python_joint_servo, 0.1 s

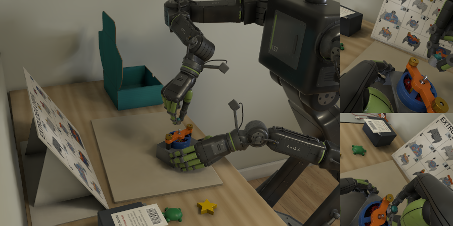R joints 85 25 -96 113 48 -68 69, 445 22 946, 0 0 -100, 87 49 0, 4, tips 15 33 124, 15 61 125, 7 45 63, -10 43 56, -22 42 51. L joints -13 11 -22 120 -4 -39 79, 423 49 849, 41 -74 -54, -88 -48 -1, 96, tips 16 15 121, 22 -112 121, 5 -111 124, -12 -103 123, -28 -104 103. Torso joints 443. Base. Camera 826 994 1529, -30 -83 -48, -95 32 5
right.servo_j([1.479, 0.431, -1.675, 1.974, 0.835, -1.180, 1.198])
right.gripper.move(0.004)
right.move_thumb(0.015, 0.033, 0.124)
right.move_index(0.015, 0.061, 0.125)
right.move_middle(0.007, 0.045, 0.063)
right.move_ring(-0.010, 0.043, 0.056)
right.move_little(-0.022, 0.042, 0.051)
left.servo_j([-0.234, 0.198, -0.391, 2.094, -0.071, -0.676, 1.372])
left.gripper.move(0.096)
left.move_thumb(0.016, 0.015, 0.121)
left.move_index(0.022, -0.112, 0.121)
left.move_middle(0.005, -0.111, 0.124)
left.move_ring(-0.012, -0.103, 0.123)
left.move_little(-0.028, -0.104, 0.103)
torso.move(0.443)
base.move(0.000, 0.000, 0.000)

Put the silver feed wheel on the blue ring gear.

right.servo_j([1.447, 0.435, -1.692, 1.981, 0.797, -1.174, 1.212])
right.gripper.move(0.000)
right.move_thumb(0.017, 0.043, 0.122)
right.move_index(0.017, 0.051, 0.122)
left.servo_j([-0.232, 0.199, -0.391, 2.092, -0.063, -0.679, 1.375])
left.move_thumb(0.015, 0.004, 0.123)
left.move_index(0.019, -0.097, 0.125)
left.move_middle(0.006, -0.097, 0.126)
left.move_ring(-0.010, -0.101, 0.123)
